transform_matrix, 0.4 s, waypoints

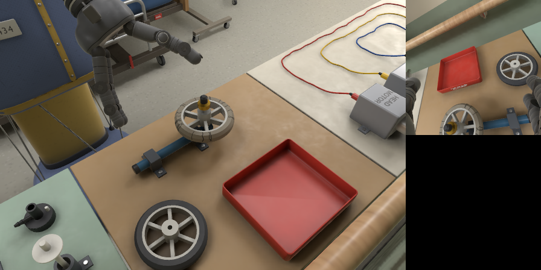R 625 90 1014, 77 16 -62, -18 -88 -45, 152, tips 0 -92 177, 15 90 178, -15 90 178. Camera 1031 -121 1384, -52 41 -75, 64 77 -2
matrix: 0.618 -0.178 0.766 0.625 -0.453 -0.877 0.162 0.090 0.642 -0.447 -0.623 1.014; gripper: 0.152; thumb: 0.000 -0.092 0.177; index: 0.015 0.090 0.178; middle: -0.015 0.090 0.178

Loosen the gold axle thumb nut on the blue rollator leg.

matrix: 0.603 -0.273 0.749 0.604 -0.537 -0.833 0.129 0.102 0.589 -0.480 -0.650 1.025; thumb: 0.000 -0.090 0.177; index: 0.015 0.089 0.178; middle: -0.015 0.089 0.178
